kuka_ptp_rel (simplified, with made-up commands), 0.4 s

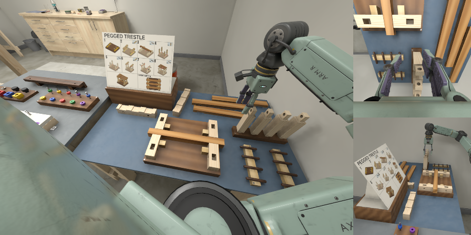R joints 56 106 -71 102 -69 104 -59, 687 -12 234, -1 1 -100, 93 36 0, 52. Torso joints 608. Base. Head 31 49. Camera 223 41 575, 56 34 -75, 52 -85 0

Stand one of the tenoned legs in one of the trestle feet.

PTP_REL {A1 0.11, A2 1.62, A3 -4.49, A4 -8.32, A5 -1.08, A6 -1.74, A7 -9.34}
